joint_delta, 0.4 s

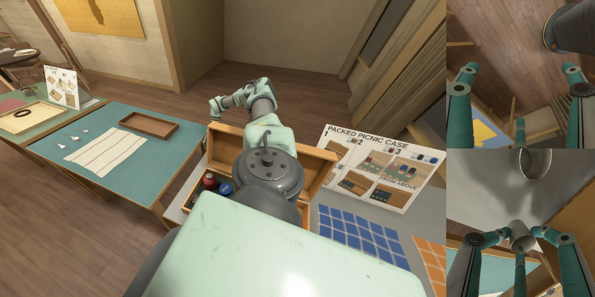R joints 83 80 -119 66 -76 83 24, 328 -584 881, -6 40 -92, -21 89 40, 37, tips 0 -26 146, 24 14 146, -23 13 146. L joints 109 29 65 110 27 121 84, 122 597 1196, 0 0 -100, 0 -100 0, 142, tips 0 82 147, 71 -41 147, -71 -41 147. Torso joints 443. Base. Head -67 46. Camera 55 -76 1480, 27 -64 -72, -92 -39 0

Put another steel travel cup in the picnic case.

R572416492486412576379485t500509497i486493494m514493495 L502501499500499500499500 B500500500 E501500
